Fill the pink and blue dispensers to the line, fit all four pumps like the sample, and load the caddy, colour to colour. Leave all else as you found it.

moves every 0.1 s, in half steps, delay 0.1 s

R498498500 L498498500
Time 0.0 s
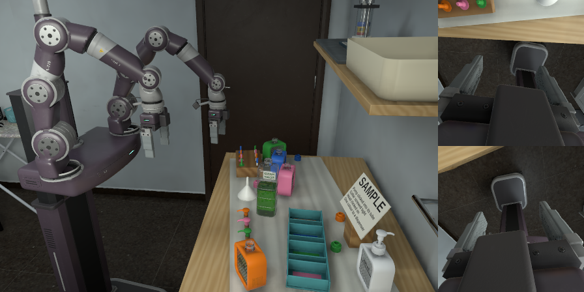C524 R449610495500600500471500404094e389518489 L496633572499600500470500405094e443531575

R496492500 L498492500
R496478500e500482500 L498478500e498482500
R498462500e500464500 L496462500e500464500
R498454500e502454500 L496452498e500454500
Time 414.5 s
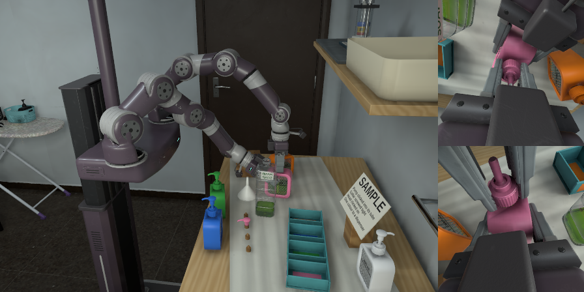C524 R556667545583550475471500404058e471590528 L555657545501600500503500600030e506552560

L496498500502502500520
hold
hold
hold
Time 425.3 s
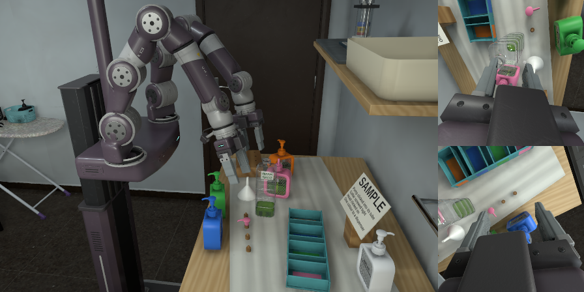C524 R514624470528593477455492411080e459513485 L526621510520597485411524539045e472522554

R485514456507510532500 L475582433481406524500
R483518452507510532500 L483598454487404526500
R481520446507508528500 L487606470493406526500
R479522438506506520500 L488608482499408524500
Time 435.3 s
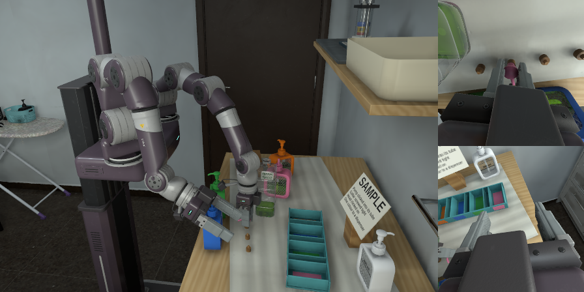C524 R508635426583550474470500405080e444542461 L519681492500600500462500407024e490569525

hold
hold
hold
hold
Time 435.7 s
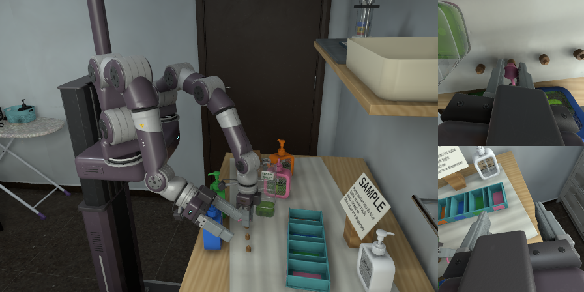C524 R508635426583550474470500405080e444542461 L519681492500600500462500407024e490569525

hold
hold
hold
hold
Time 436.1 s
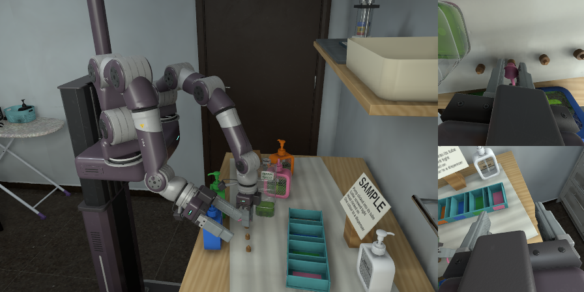C524 R508635426583550474470500405080e444542461 L519681492500600500462500407024e490569525

hold
hold
L498468502
L498432504
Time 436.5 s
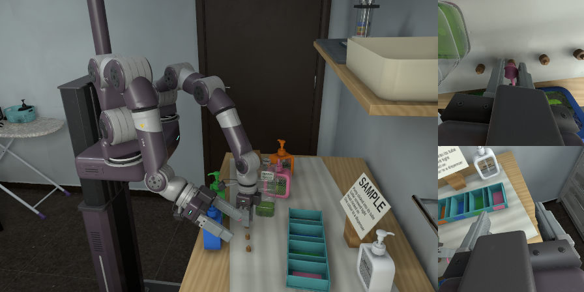C524 R508635426583550474470500405080e444542461 L519681492500600500462500407024e490569525

L498404508502498498500
L496392516504496498500
L497388526506490496500
L501388538508484492500
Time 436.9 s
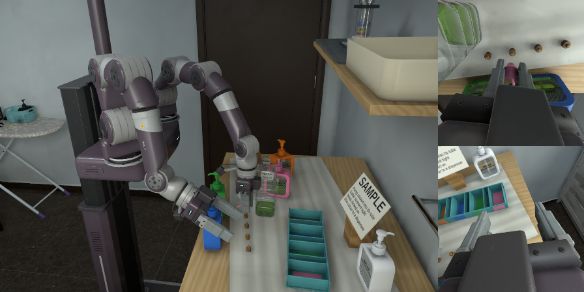C524 R508635426583550474470500404080e444542461 L519664493502600500463501407024e487555529

L505388546510476488500
L509390550510470486500
L515392558512462480500
L525400565515456476500
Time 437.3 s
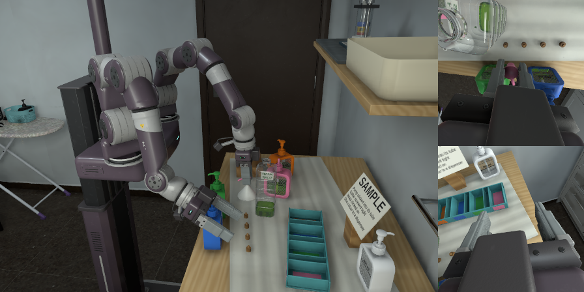C524 R508635426583550474470500404080e444542461 L521641501509599506479508403024e480538536

L542414571515450472500
L562432577511444470500
L576460582505440470500
L584484586499438474500
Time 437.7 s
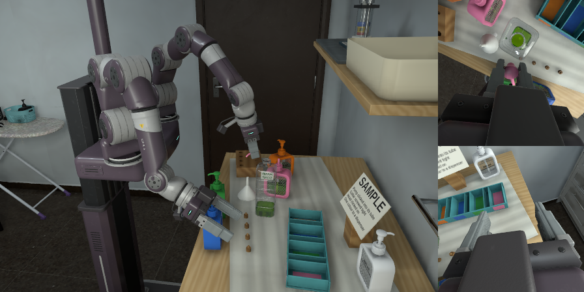C524 R508635426583550474470500404080e444542461 L529624514523596519515516402024e476528544

L580502590490440482500
L572512592480444490500
L560526589472450501500
L550536583468454513500
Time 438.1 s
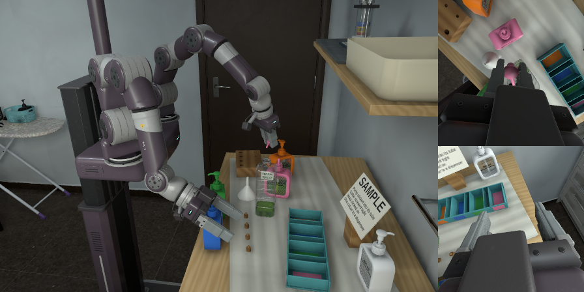C524 R508635426583550474470500404080e444542461 L546623531525594523555506417024e484530551

L537552565468462521500
L523562543471470523500
L510564522478480520500
L502556508486488512500
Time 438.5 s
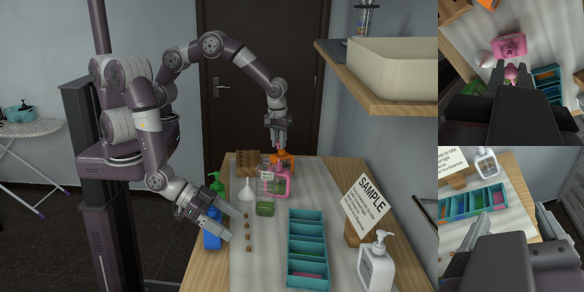C524 R508635426583550474470500404080e444542461 L555634544507600507577499436024e497537560

L496534502494494506500
L496512502
hold
hold
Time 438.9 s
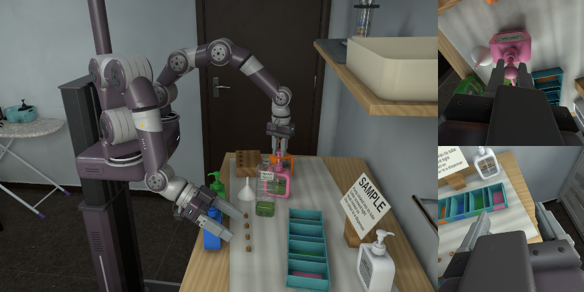C524 R508635426583550474470500405080e444542461 L555642545500600501580500440024e501543562

hold
hold
hold
L496502498498506500500
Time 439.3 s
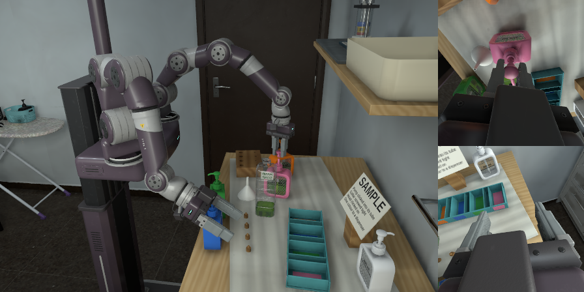C524 R508635426583550474470500405080e444542461 L555642546500600501580500440024e501543562

L494504498498510500500
L496508500500508500500
L498508500
L498510502
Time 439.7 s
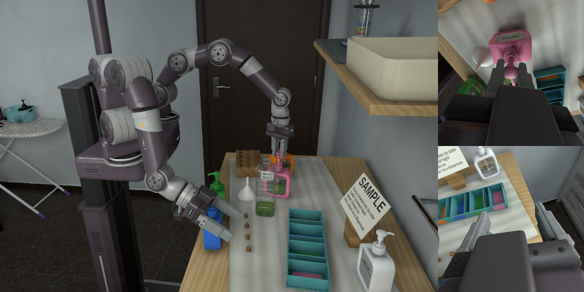C524 R508635426583550474470500405080e444542461 L555643545500600500577500437024e501543562

L498510502
L498510502
hold
hold
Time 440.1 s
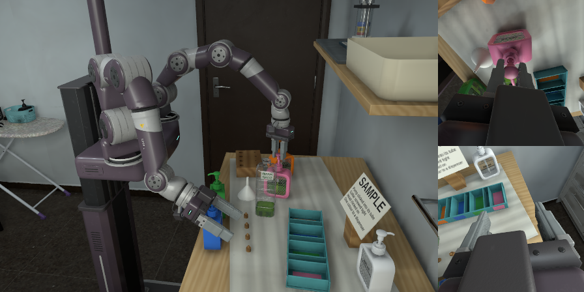C524 R508635426583550474470500405080e444542461 L555644545500600500577500436024e502544562

hold
hold
L498514504
L498522504
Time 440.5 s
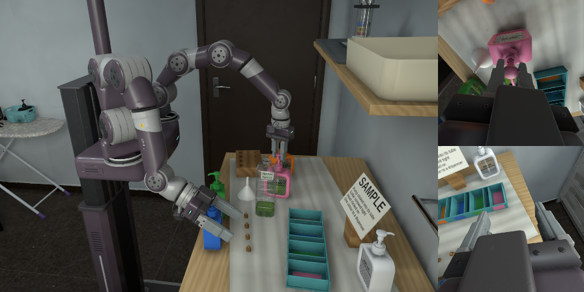C524 R508635426583550474470500405080e444542461 L555644545500600500577500436024e502544561

L498526502
L498532504
hold
L498526504
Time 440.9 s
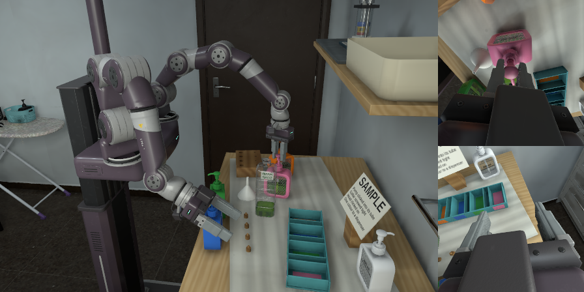C524 R507635426583550474470500405080e444542461 L555646545501600500577499436024e503546561

hold
hold
hold
hold
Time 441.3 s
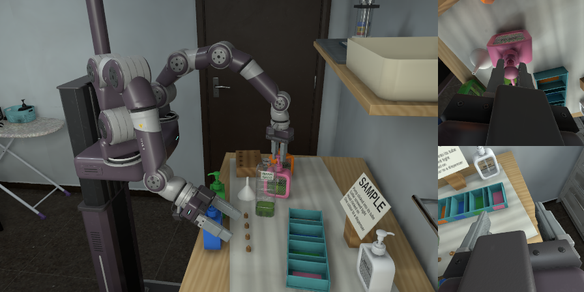C524 R507635426583550474470500405080e444542461 L555646545501600500577499436024e503546561

hold
hold
hold
hold
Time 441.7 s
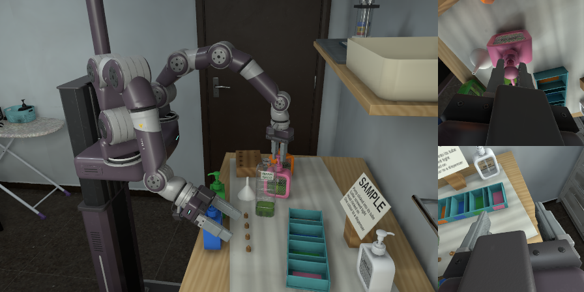C524 R507635426583550474470500405080e444542461 L555646545501600500577499436024e503546561

hold
hold
hold
hold
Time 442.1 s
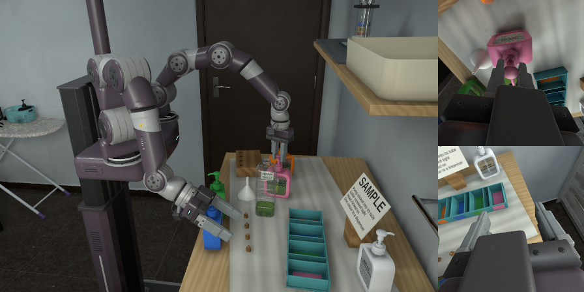C524 R507635426583550474470500405080e444542461 L555646545501600500577499436024e503546561

hold
hold
hold
hold
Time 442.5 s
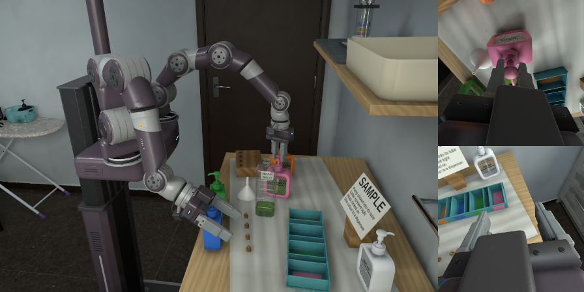C524 R507635426583550474470500405080e444542461 L555646545501600500577499436024e503546561

hold
hold
hold
hold
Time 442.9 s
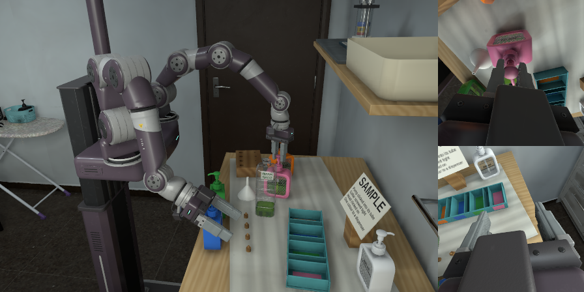C524 R507635426583550474470500405080e444542461 L555646545501600500577499436024e503546561

hold
hold
hold
hold
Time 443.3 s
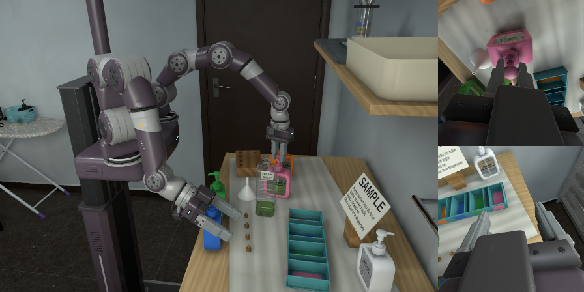C524 R507635426583550474470500405080e444542461 L555646545501600500577499436024e503546561

hold
hold
hold
hold
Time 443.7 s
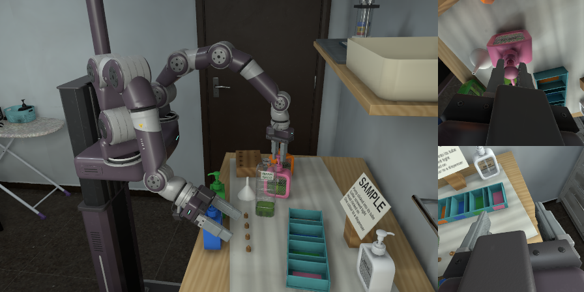C524 R507635426583550474470500405080e444542461 L555646545501600500577499436024e503546561

hold
hold
hold
hold
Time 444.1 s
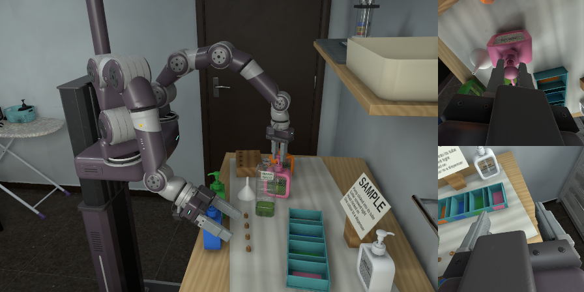C524 R507635426583550474470500405080e444542461 L555646545501600500577499436024e503546561

hold
hold
hold
hold
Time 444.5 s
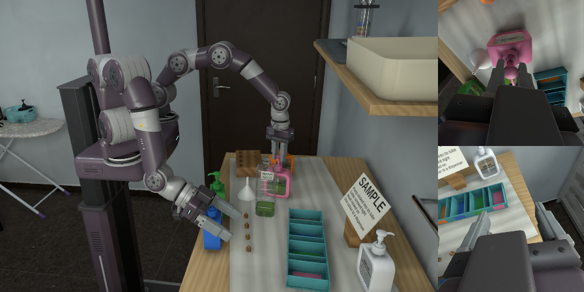C524 R507635426583550474470500405080e444542461 L555646545501600500577499436024e503546561

L496510504
L496500504500500502521
L496498502
hold
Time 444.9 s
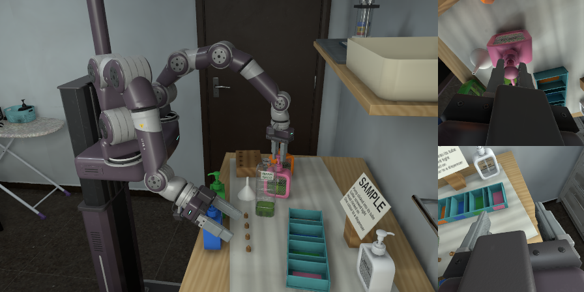C524 R508635426583550474470500405080e444542461 L555646545500600500577500436026e502545561

L496498502
R496498504500498502476 L496492502
R494504512502490516500e508478494 L498470502e500500500
R491512526501480532500 L500442504502502498511
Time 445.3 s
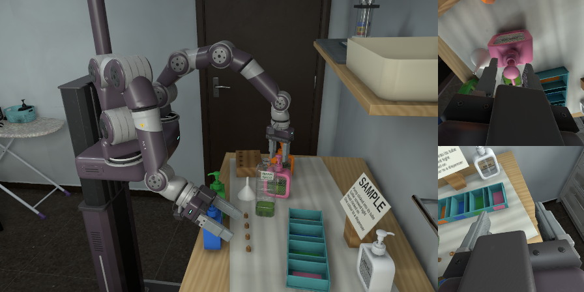C524 R508635426583550475471500404078e444541461 L555645545500600500577500436045e502545561

R485516556505466534500e522458480 L500420512506504492500e484480504
R478514584509452526500 L499420526512506488500
R472504605514442512500 L501456548518510482500
R467492613514438500500 L502500570523514476500
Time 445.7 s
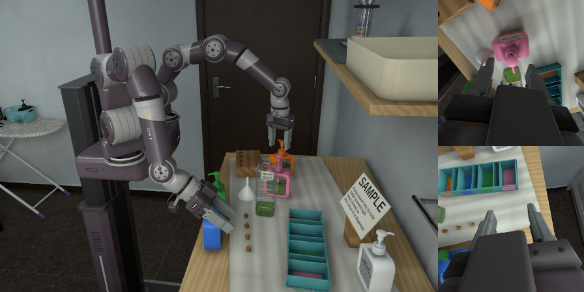C524 R505638437574567494493499400056e447534458 L555632547505600505575499434056e495538563

R463474617514436490500 L504524580527514475500
R459464615512438488500 L504530578527514475500
R457464615510442486500 L504530576527514475500
R460472611508448484500 L504528574525514477500
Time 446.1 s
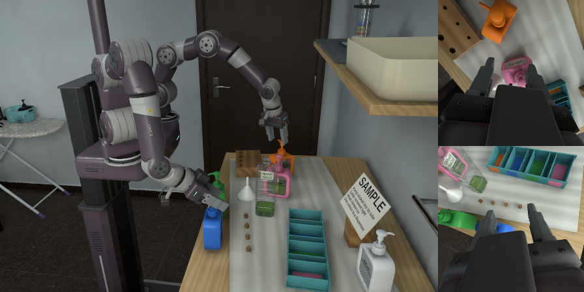C524 R498634460570564532536506407056e446530457 L557634562523595520568499427056e491536566

R464496611508452484500 L504524568520512480500
R470518609506454486500 L503518558516508484500
R474538603504460488500 L501510534508504490500
R478548594504466490500
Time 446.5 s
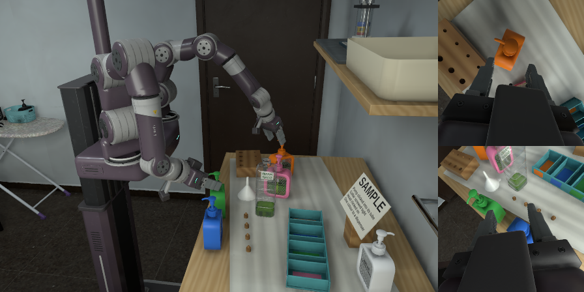C524 R492633483560556557567505425056e449532458 L558639576538588530562500421056e488539569

R482548582504472490500 L498500502
R484546572502476492500
R487540562500482494500
R489534550500486494500
